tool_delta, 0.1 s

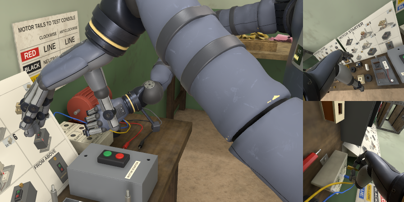R -191 420 771, -85 45 26, -31 -4 -95, 0, tips 18 36 106, 18 57 108, 7 45 62, -10 43 56, -22 42 50. L -114 208 401, 0 100 0, 100 0 -3, 96, tips 15 12 123, 21 -106 124, 4 -106 125, -13 -107 122, -28 -104 102. Base. Camera 1275, 0 39 92, 100 -1 0

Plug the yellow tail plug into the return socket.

R507499504500500500499t501509496i502491495m500500500r500500500l501500500 L500500500 B500500500
